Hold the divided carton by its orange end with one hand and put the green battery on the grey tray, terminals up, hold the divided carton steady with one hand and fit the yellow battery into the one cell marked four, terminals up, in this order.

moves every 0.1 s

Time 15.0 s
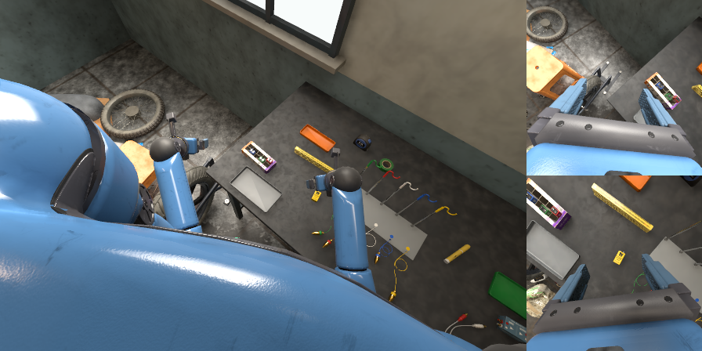C564 R553693337499592540599496512094e554651235 L436680372503577564600501495094e457651259

hold
B502500504
B508502513
B515504526
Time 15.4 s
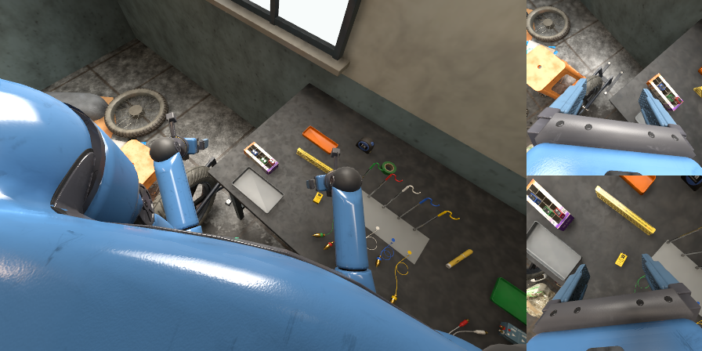C564 R553693338499592540599496512094e554651235 L436679373502576564600501495094e457651261

B522506538
B528507547
B532509553
B534509557
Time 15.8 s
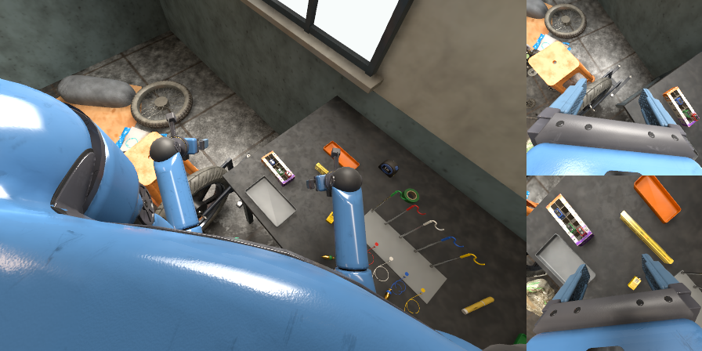C564 R553693337499592540599496512094e554651235 L436680372502577564600501495094e457651259

B534509558
B532509555
B528508549
B523506541
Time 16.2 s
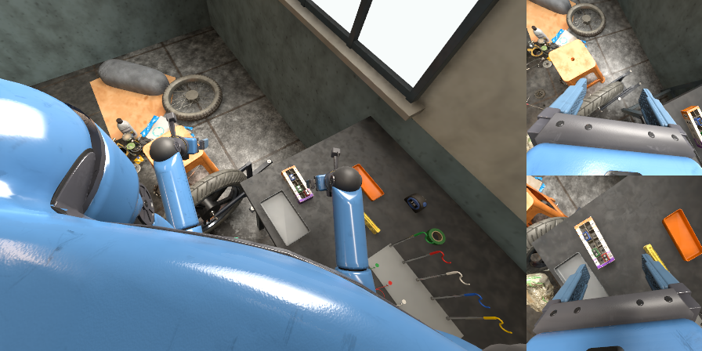C564 R553694337499592540599496512094e554651232 L436680372503577564600500495094e457651258

B517504530
B510503518
hold
hold
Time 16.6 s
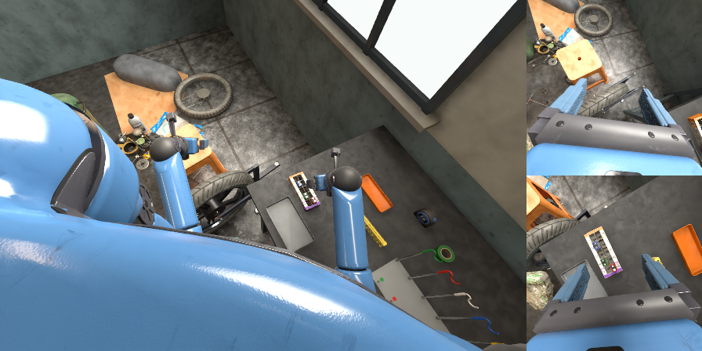C564 R553694336499592539599496512094e554651233 L436680371503577564600500495094e457651258

L500498497
hold
hold
hold
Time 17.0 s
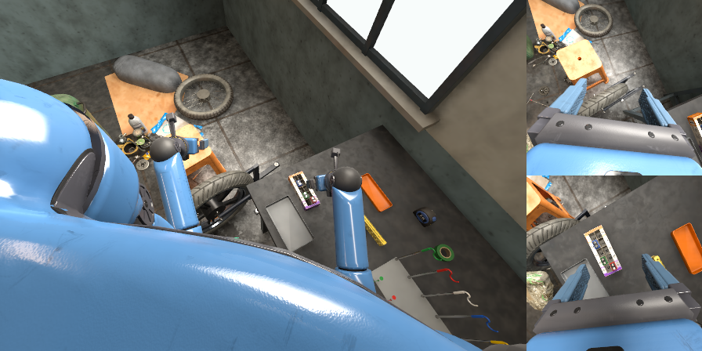C564 R553693337499592540599496512094e554651235 L436679372503577564600500495094e457651260

R499501501500495498460 L508502501500506501482
R498500500501489496460 L518504499500512502500
R498500499503481495460 L527506496499518503500
R498501500504475493460 L534506496499524504500
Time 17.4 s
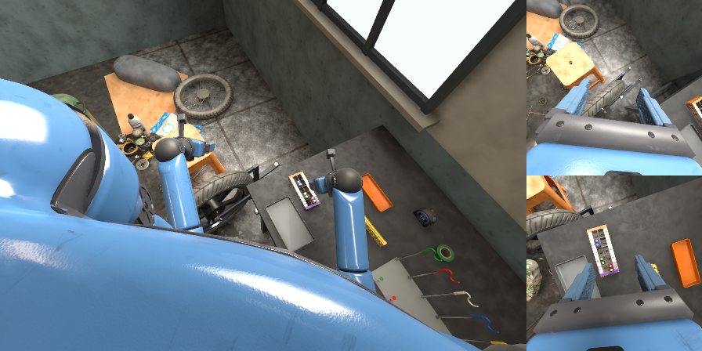C564 R553694337496591542593489534064e554651234 L445682371513578562596504474077e457651259

R497502501504472491460 L538507497499526505500
R496502502505471490500 L538509497499526505500
R496502502505470489500 L538509497499527504500
R496502501506470488500 L537509497499527504500
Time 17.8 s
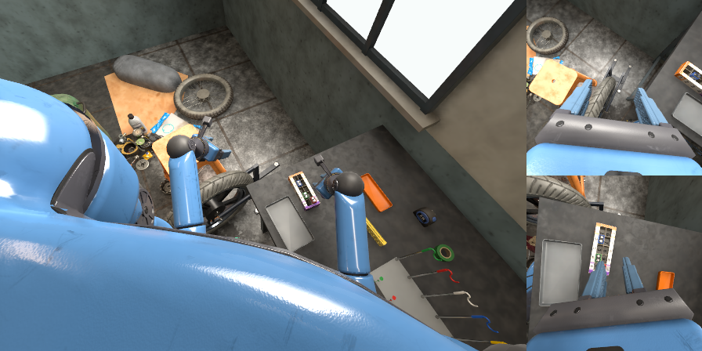C564 R551695338491589545566471569032e554651232 L462686369531580551577510438076e456651260

R496502500507470488500 L537508496499527504500
R497502501507471488500 L537508495499527504500
R496502501508471488500 L537508495499527504500
R496502501508471487500 L537509495499527504500
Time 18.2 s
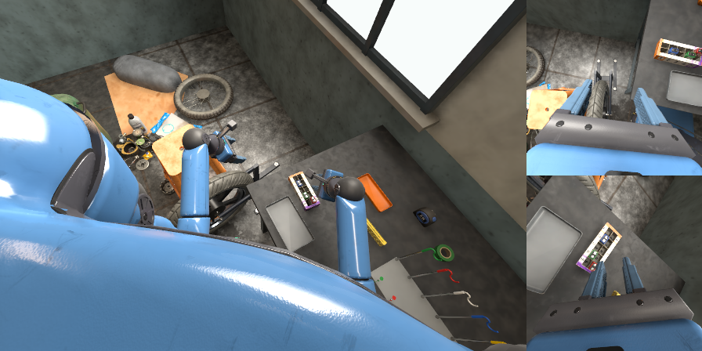C564 R549696338486585550523453585032e554651230 L479690368543583535544514411076e455652267

R497502501508472487500 L536509495499526505500
R497502501509472486500 L535509495499526505500
R496502501509472486500 L535508495498526504500
R496501501510472486500 L534508495498526504500
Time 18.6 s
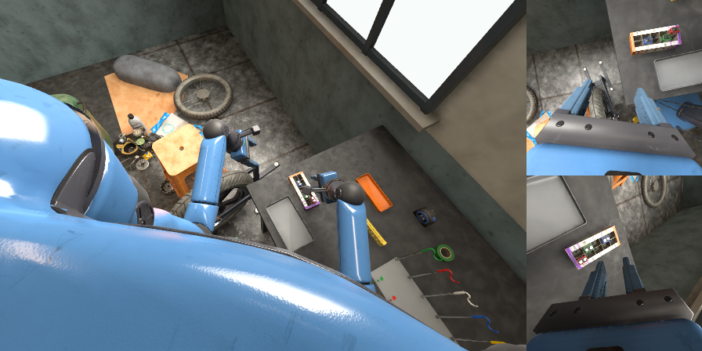C564 R548697339482582554481443580032e554652227 L493693365547587517510514401076e456651276

R497501501510473485500 L534508495499527504500
R496502501510473485500 L534508495499527504500
R496502501511473484500 L534508495499526505500
R497502501511474484500 L533508495499526505500
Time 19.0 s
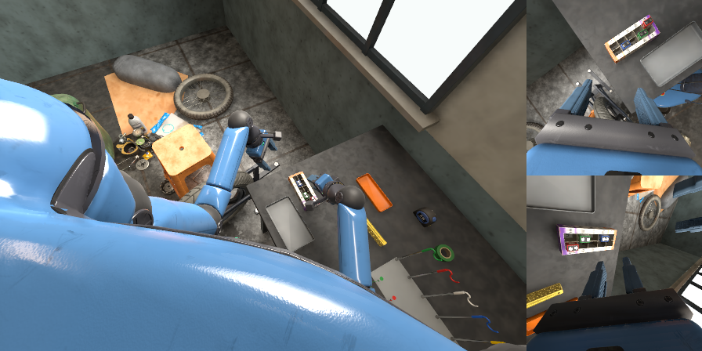C564 R546698339477578559434443549032e554652225 L510698363542591494463511408076e461649288

R497502500511474484500 L533508495499526504500
R496502501512475483500 L533508496499526504500
R496501501513476482500 L532508496499526505500
R496501501513475482500 L532507496499527505500
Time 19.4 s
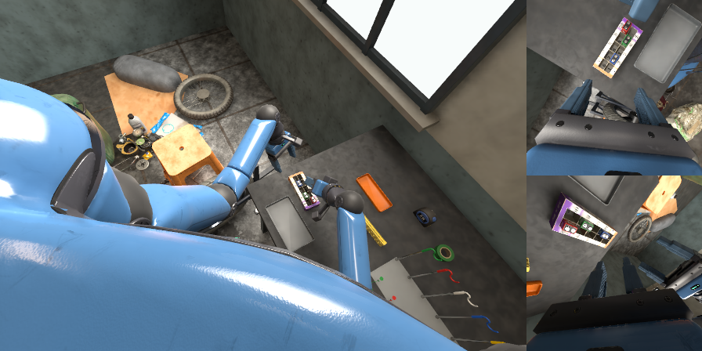C564 R544698340474573563409459509032e554652223 L524702361529593478429506430076e470644301

R497502501512476482500 L531507496499526504500
R497502501513477481500 L530507497499524504500
R497501501512479482500 L523506498500519503500
R497501500511482484500 L516503498500513502500
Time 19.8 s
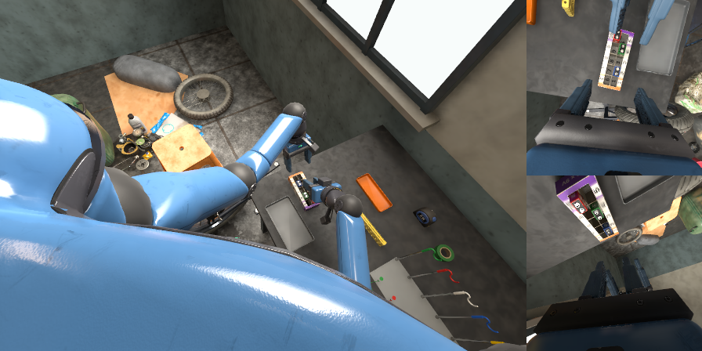C564 R543699341471569567405487472032e553652222 L536705359515594469410500457076e483635311

R497501500509486488500 L508501499500507501500
R498500500506491491500
R499499500503496495500
hold
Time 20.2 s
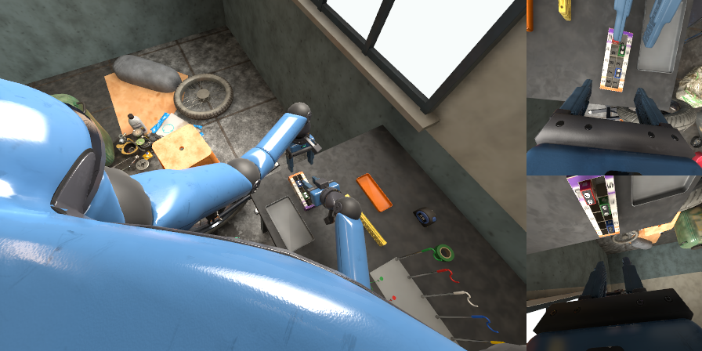C564 R542700341471567569408500461032e554652221 L537705360513594469408500461076e486633313

R500500500
L500500500
hold
R500505500e500505501 L500505499e500505500
R500513500e500513501 L500513499e500513500
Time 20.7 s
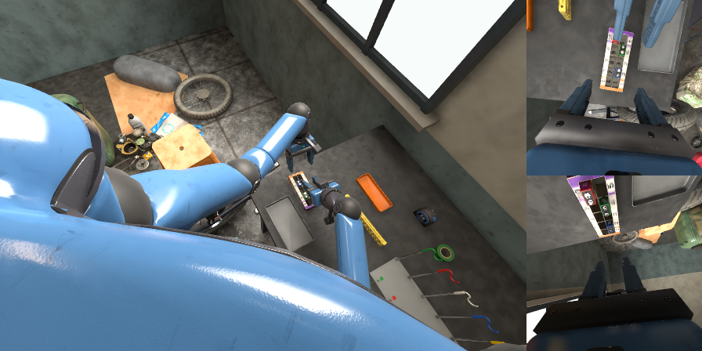C564 R542700341471567569408500461032e554652221 L537705359513594469408500461076e486633313

R500520500e500519501 L500520500e500519500
R500524500e500521501 L500524501e501520501
R500524500e500521501 L500524500e501520501
R500521500e500520501 L500522500e500520500
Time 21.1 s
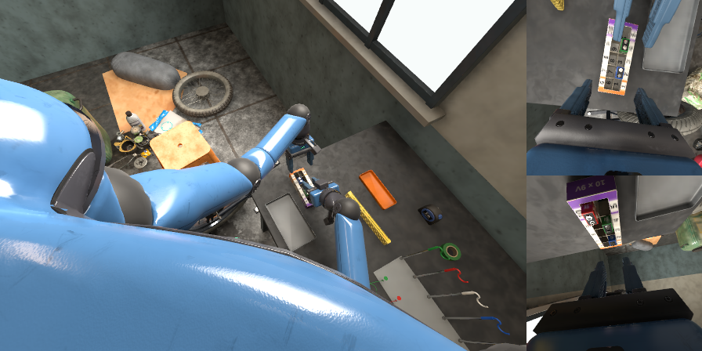C564 R543701341471567569408500461032e554653221 L537707359513594469408500461076e486634313

R500516500e500520500 L500517500e500521499
R500509499e500517500 L500509500e499518498
hold
hold
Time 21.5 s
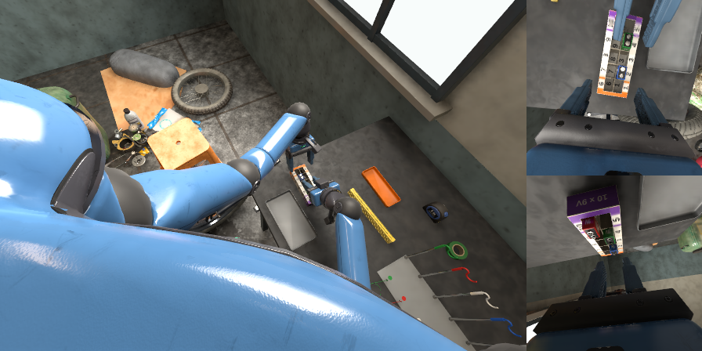C564 R542699340471567569408500461032e554652221 L537705359513594469408500461076e486633313

R500500500
hold
hold
R500505500 L499505500
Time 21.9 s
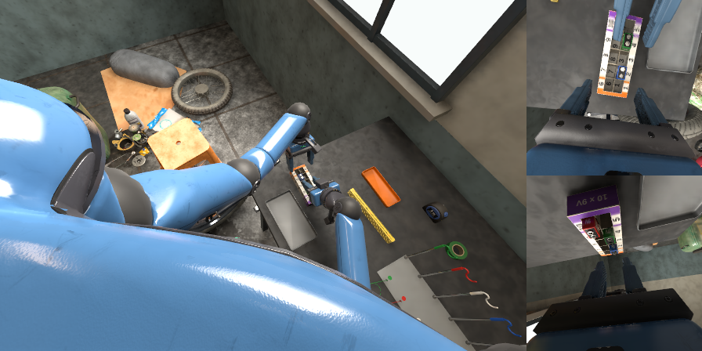C564 R543700341471567569408500461032e554652221 L537705359513594469408500461076e486633313

R500511500 L499514500
R500514500 L499520500
R500514500 L500522500500500500497
R500512500 L500521500
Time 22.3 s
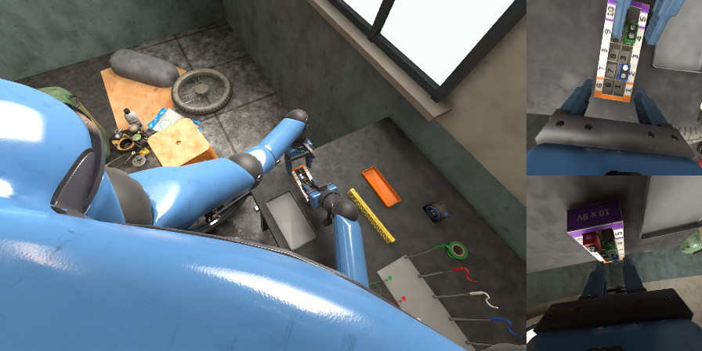C564 R543705341471567569408500461032e554652222 L537713360513594468408500461076e487630316

R500510500 L500519500
R500510500 L500513500
R500509499
R500506499 L500500500500500500497
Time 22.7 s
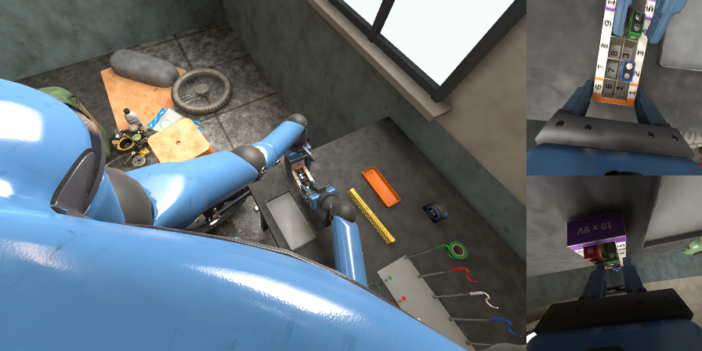C564 R542710341471567569408500461032e554652223 L537719360513594469408500461073e490626319

hold
L500500500500500500497
R500500500
L500500500500500500497
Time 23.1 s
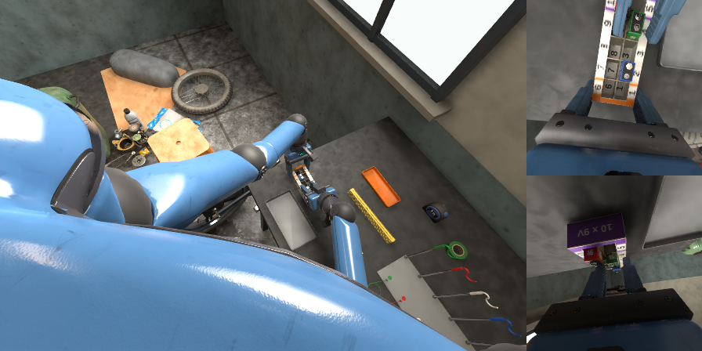C564 R543710341471567569408500461032e554652223 L537719360513594468408500461065e490626319

hold
L500500500500500500497
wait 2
R500500500500500500469
hold
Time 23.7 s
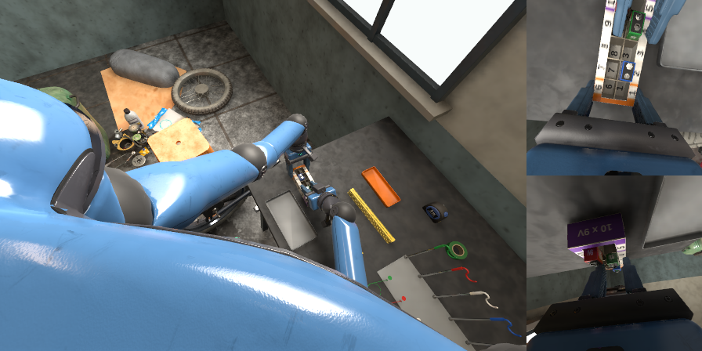C564 R543710341471567569408500461032e554652223 L537719360513594468408500461064e490626320

hold
hold
hold
hold
R500498500
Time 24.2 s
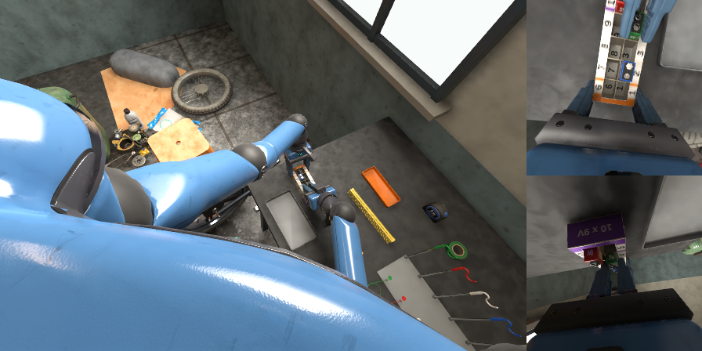C564 R543710341471567569408500461016e554652223 L537719360513594468408500461064e490626320

R500491500
R500484500
R500479500
R500477500
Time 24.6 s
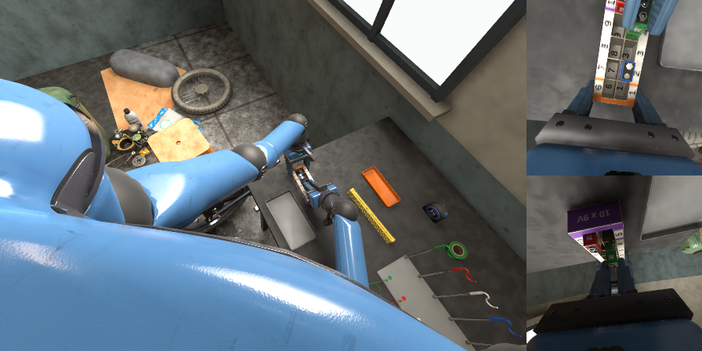C564 R543704341471567569408500461016e554652222 L537719360513594468408500461064e490626320

R500477500
R500481500
R500489500
hold
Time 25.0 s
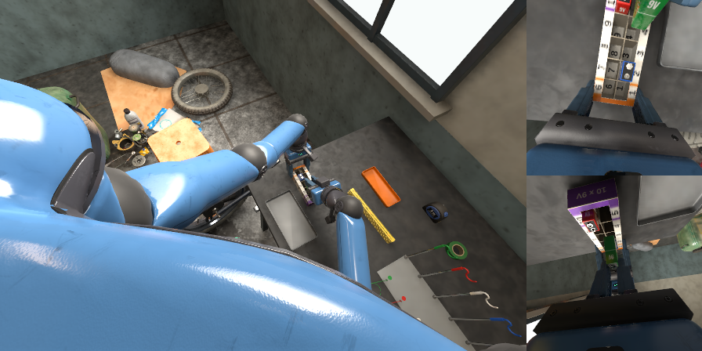C564 R543697341471567569408500461016e554652221 L537719360513594468408500461064e490626320

hold
R499500499500499500500
R494501493500496500500
R489503484500493500500
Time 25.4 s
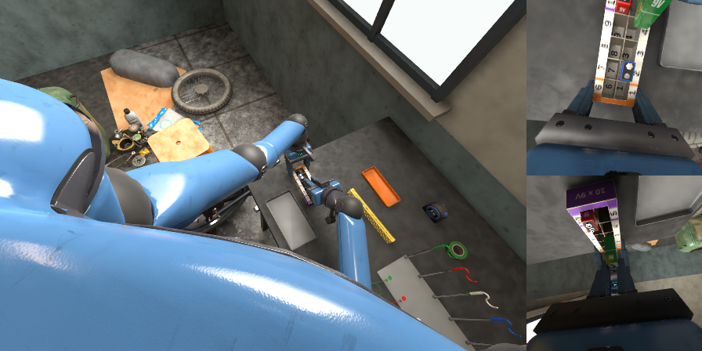C564 R542696340470567568408500460016e554651220 L537719360513594468408500461064e490626320

R482505473500489501500
R476507465500485501500
R473508460500483500500
R472508459500483500500
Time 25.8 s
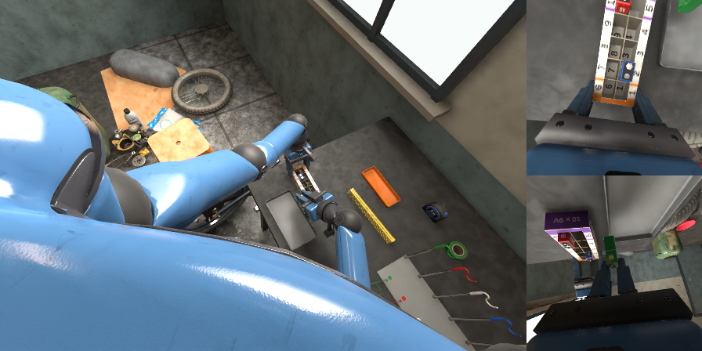C564 R532700325456567560419500441016e553650211 L537719360513594468408500461064e490626320

R475508464500484500500
R480509470500487500500
R487512480500491500500
R494516490
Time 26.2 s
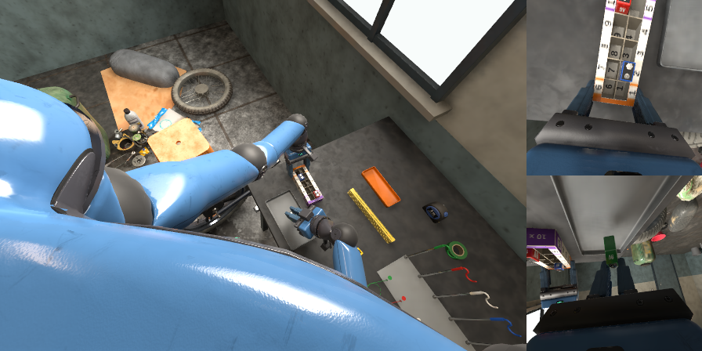C564 R523704312445567550432500426016e554649204 L537719360513594468408500461064e490626320

R498516497
R500514500
R500508500
R500503500500500500500
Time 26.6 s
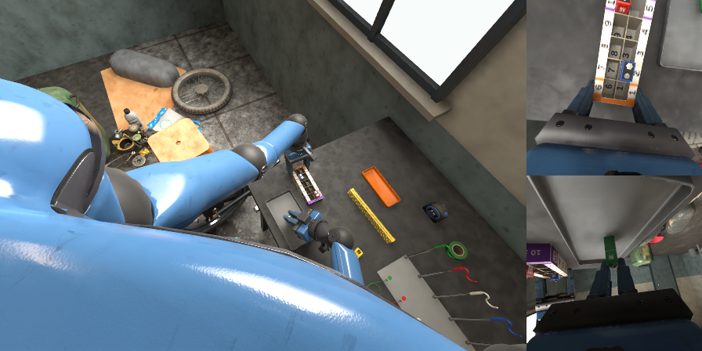C564 R522710311445567550433500426016e554649205 L537719360513594468408500461064e490626320

hold
hold
R500501500499500500522
hold
hold
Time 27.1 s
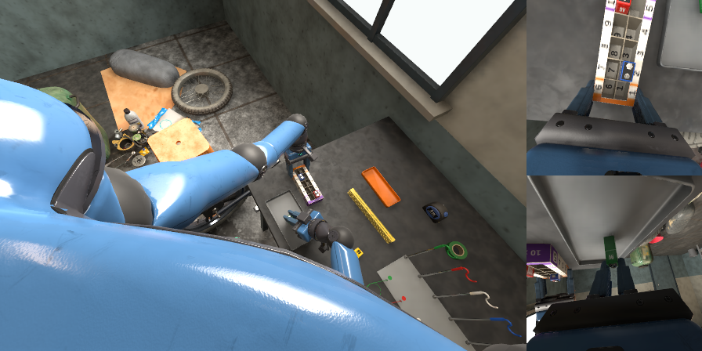C564 R522710311445567550433500426016e554649205 L537719360513594468408500461064e490626320

hold
hold
hold
hold
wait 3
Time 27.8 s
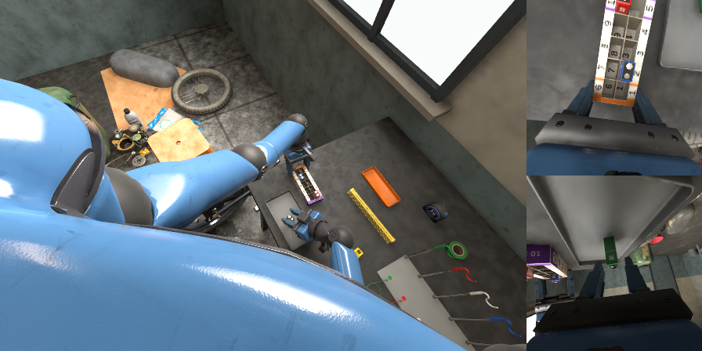C564 R522710311445567549433500426038e554649205 L537719360513594468408500461064e490626320

R500489500
R502480499500498500504
R512482494500492497500
R522489490500487493500
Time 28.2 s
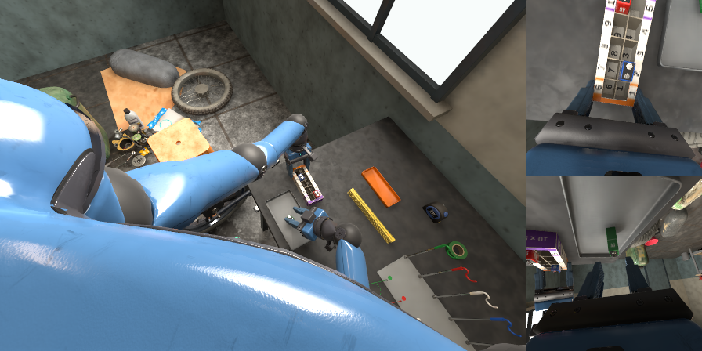C564 R526703309443569545439502421042e553649204 L537719360513594468408500461064e490626320

R527496488500484492500
R528502487499482491500
R529504486499481491500
R530504486499481491500
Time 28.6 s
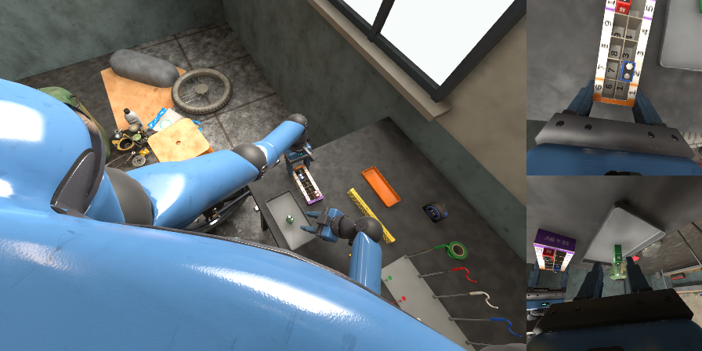C564 R539704303443577529463508407042e550650209 L537719360513594468408500461064e490626320

R530504486500482491500
R530504486500482490500
R531504486499481490500
R531504486499481491500
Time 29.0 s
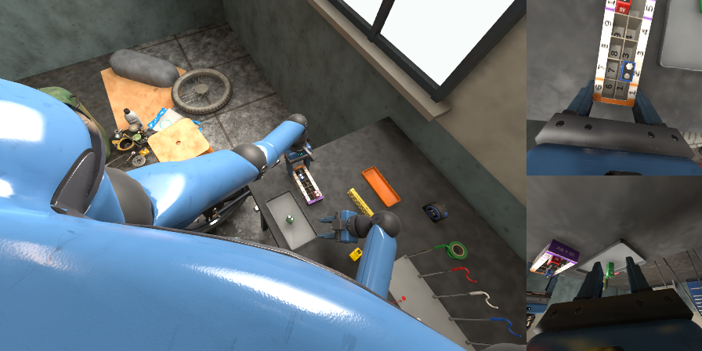C564 R552705297448584514492511401042e550651215 L537719360513594468408500461064e490626320

R531504486499482491500
R532504486499482490500
R532504487499481490500
R532504487499481490500
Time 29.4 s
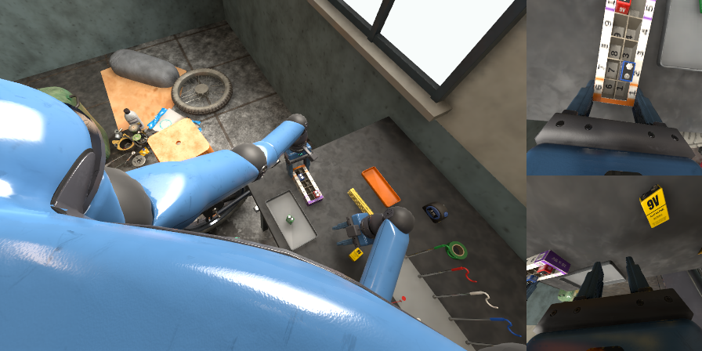C564 R566707291459591500521509403042e552651220 L537719360513594468408500461064e490626320

R532504487499482490500
R532503487499481491500
R532503487500481491500
R532503487500482491500
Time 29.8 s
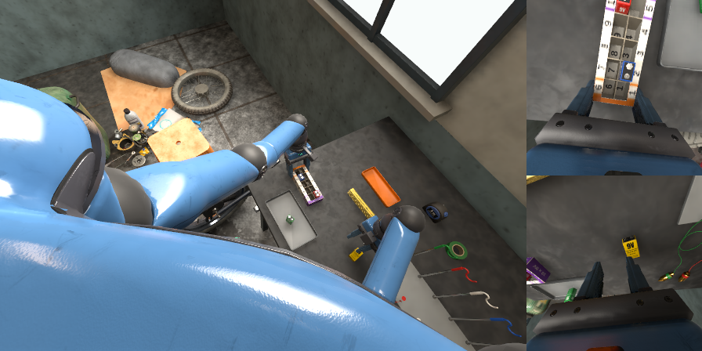C564 R580708285473596490548505412042e553652223 L537719360513594468408500461064e490626320

R527502490499485492500
R520502492499488493500
R511501496500493496500
R504500499
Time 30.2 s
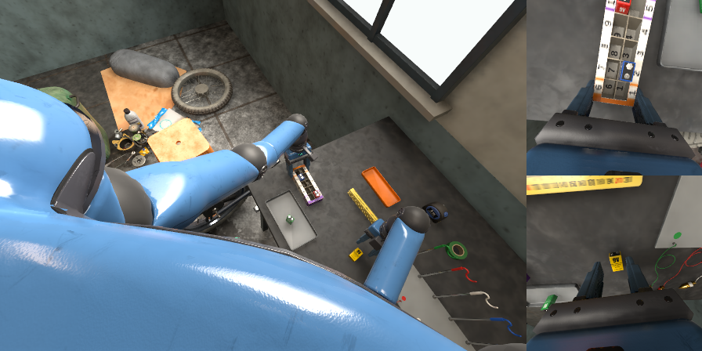C564 R588709282482597486560500420042e553652224 L537719360513594468408500461064e490626320

R501500500
hold
hold
R500505499497500503500
R499511498494500507500
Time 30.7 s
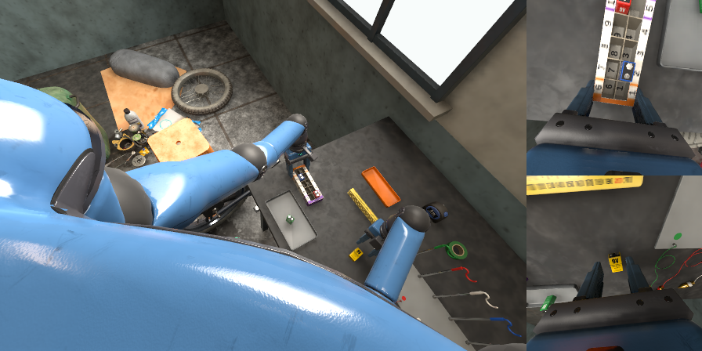C564 R588710282480597484560500420042e554652225 L537719360513594468408500461064e490626320

R498514498492500510500
R498514498492500511500
R499512498494500509500
R499510499495500506500
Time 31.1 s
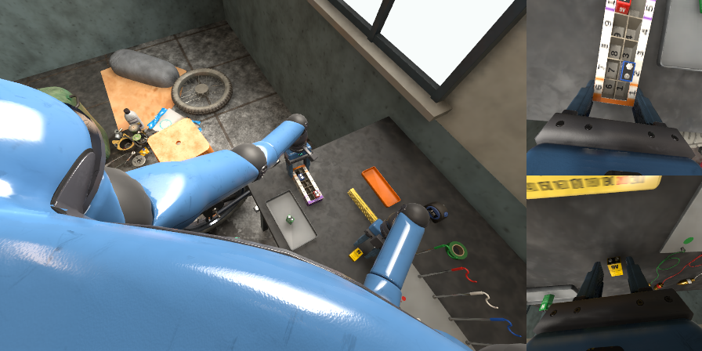C564 R587717281465590473560500420042e560651233 L537719360513594468408500461064e490626320

R499509499496500505500
R499508499497500504500
R499505499498500503500
hold
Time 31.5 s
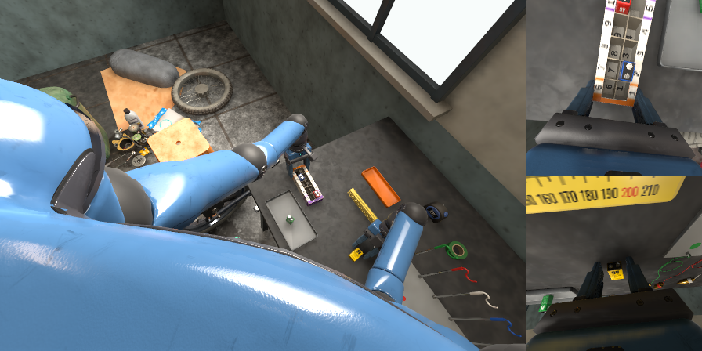C564 R587720281460586469561500420042e563650237 L537719360513594468408500461064e490626320

hold
R500499500500500499460
R500499500500500499460
R500500500500500500460
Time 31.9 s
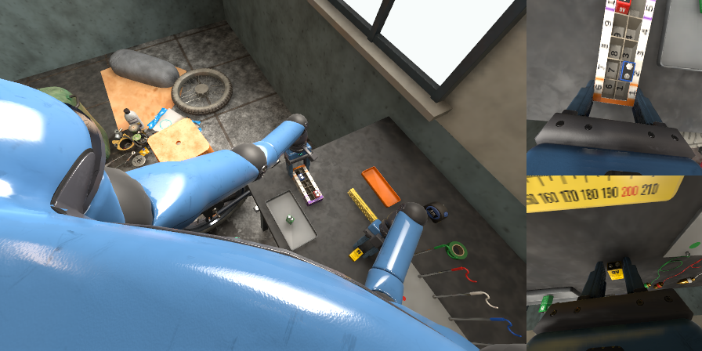C564 R587719281461587469561499420034e563650237 L537719360513594468408500461064e490626320

R500500500500500500467
hold
hold
R500499500
R501492500503500497500
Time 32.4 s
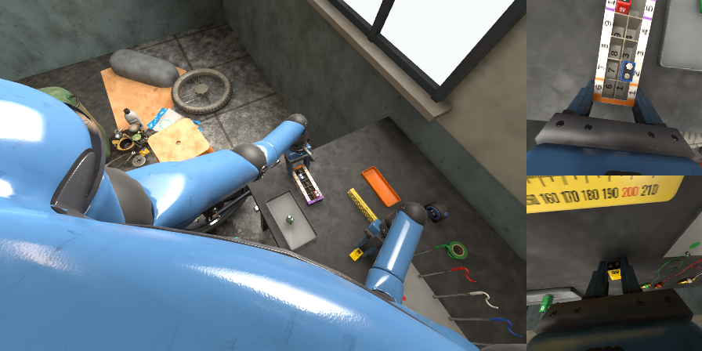C564 R587719281461587470561499420025e563650237 L537719360513594468408500461064e490626320

R501484501506500492500
R502479502508500489500
R502477502509500488500
R502479502508500490500
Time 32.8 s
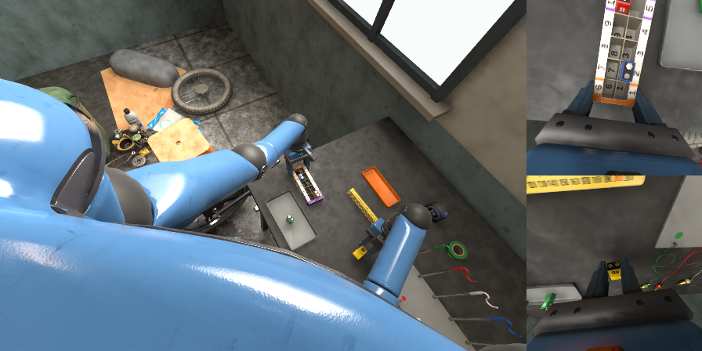C564 R588711282475595480560499420025e556652228 L537719360513594468408500461064e490626320

R502484501507500492500
R502492501504500495500
hold
hold
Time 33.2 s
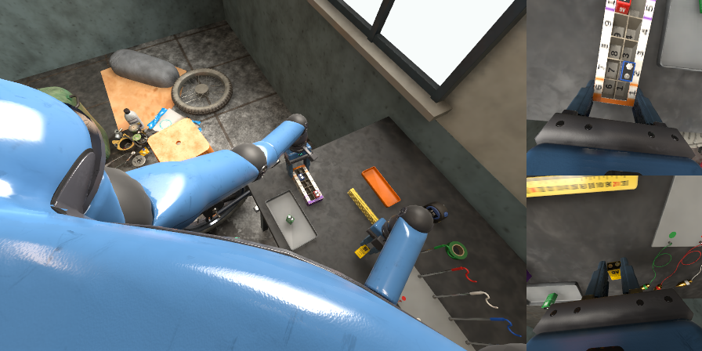C564 R588707282483598486560500420025e554652224 L537719360513594468408500461064e490626320

R494497507502501496500
R488494515505502492500
R483492521507502488500
R480490526509502486500
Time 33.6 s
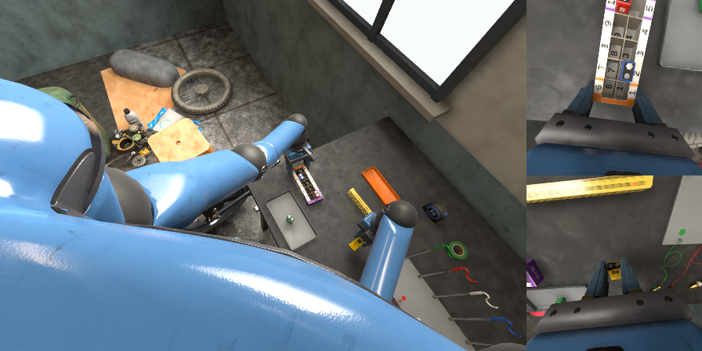C564 R584704288494600492558497419025e552652221 L537719360513594468408500461064e490626320

R478489528510503485500
R478489527509503485500
R479489527509503485500
R479490527509503486500
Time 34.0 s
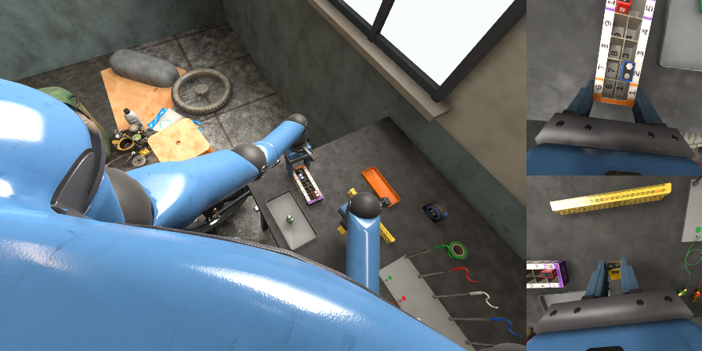C564 R573699302521597508553495415025e553651218 L537719360513594468408500461064e490626320

R479491527510503486500
R479492527509503485500
R479493526509502485500
R479494527509502485500
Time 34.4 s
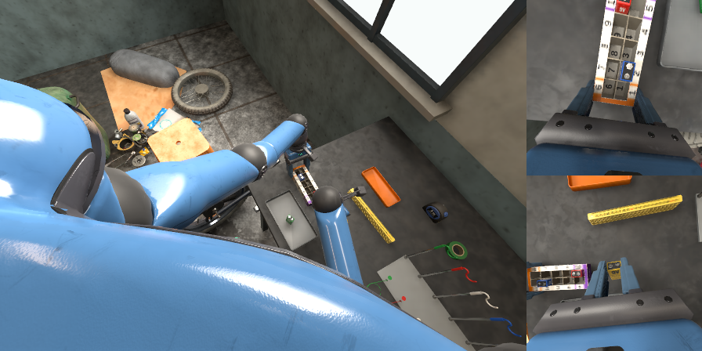C564 R564696314543588520549495413025e554652223 L537719360513594468408500461064e490626320

R479496526509503485500
R478496526509503485500
R478497526509503485500
R478498527509502485500
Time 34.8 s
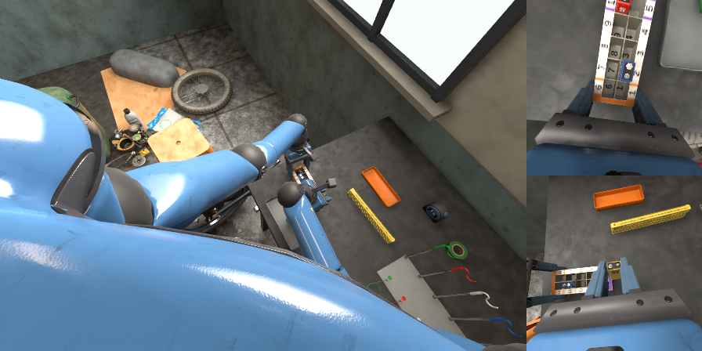C564 R554694326564572528543497410025e550651235 L537719360513594468408500461064e490626320

R478498526509502485500
R478498525509503486500
R481502521507502488500
R486508516505501491500
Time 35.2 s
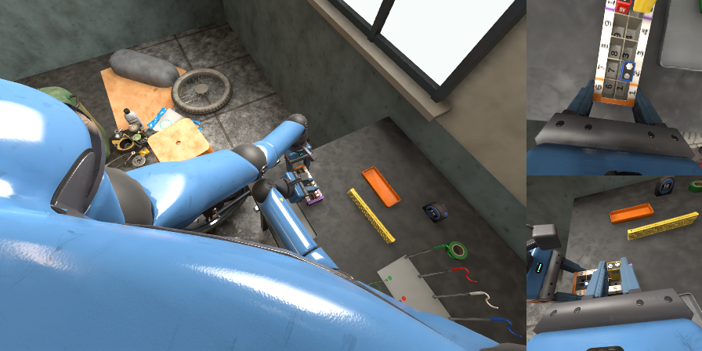C564 R545695336578553533540499408025e541648248 L537719360513594468408500461064e490626320

R492514508503501495500
R497516502
R501511500
R501506500
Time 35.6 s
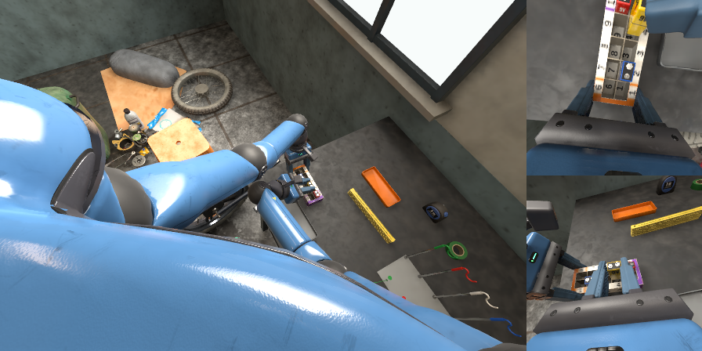C564 R544700337580550533539499408025e537645253 L537719360513594468408500461064e490626320

R500503499
hold
R500500500
R500500500
R500500500
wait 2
R499501500500499500500
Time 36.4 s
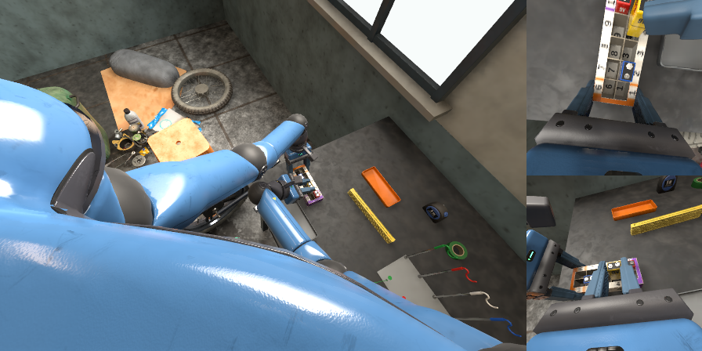C564 R544701337580550533539499408025e537645253 L537719360513594468408500461064e490626320

R499502500
R499502500
R499502500
R500503500
